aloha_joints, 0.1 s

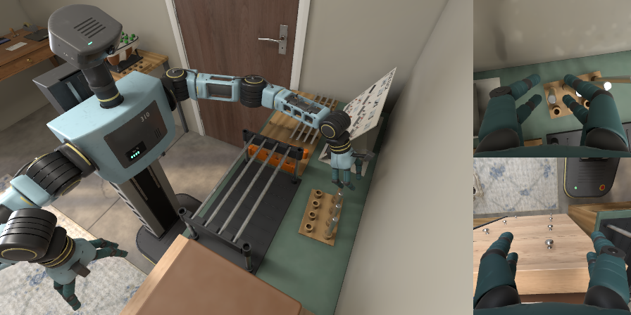R joints 139 96 -113 135 -74 112 133, 302 -341 255, 0 0 -100, 0 100 0, 112, tips 19 -66 131, 19 66 131, -19 66 131, -19 -66 131. L joints 84 31 -80 45 77 -65 99, 722 297 155, 45 -4 -89, -10 -100 0, 34, tips 19 25 131, 19 -25 131, -19 -25 131, -19 25 131. Torso joints 619. Base. Camera 707 -274 835, -41 52 -75, 83 55 -7
[1.475, 0.534, -1.392, 0.783, 1.350, -1.138, 1.726, 0.30, 0.019, 0.025, 0.131, 0.019, -0.025, 0.131, -0.019, -0.025, 0.131, -0.019, 0.025, 0.131, 2.433, 1.680, -1.975, 2.360, -1.297, 1.948, 2.322, 1.00, 0.019, -0.066, 0.131, 0.019, 0.066, 0.131, -0.019, 0.066, 0.131, -0.019, -0.066, 0.131, 0.619, 0.000, 0.000, 0.000]

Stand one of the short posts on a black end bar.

[1.448, 0.531, -1.392, 0.778, 1.343, -1.111, 1.726, 0.30, 0.019, 0.025, 0.131, 0.019, -0.025, 0.131, -0.019, -0.025, 0.131, -0.019, 0.025, 0.131, 2.434, 1.681, -1.974, 2.360, -1.297, 1.948, 2.322, 1.00, 0.019, -0.066, 0.131, 0.019, 0.066, 0.131, -0.019, 0.066, 0.131, -0.019, -0.066, 0.131, 0.619, 0.000, 0.000, 0.000]
